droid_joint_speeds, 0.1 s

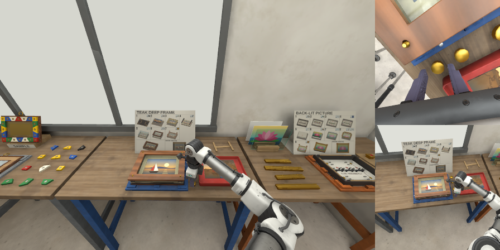R joints 58 71 -84 109 74 -103 -22, 708 -27 22, -1 0 -100, 95 -32 -1, 40. Torso joints 676. Base. Camera 260 1 629, 86 1 -51, 1 -100 0

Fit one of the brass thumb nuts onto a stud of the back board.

[0.02, 0.13, -0.24, -0.04, 0.05, 0.26, -0.08, 0.64, 0.002, 0.000, 0.000, 0.00]
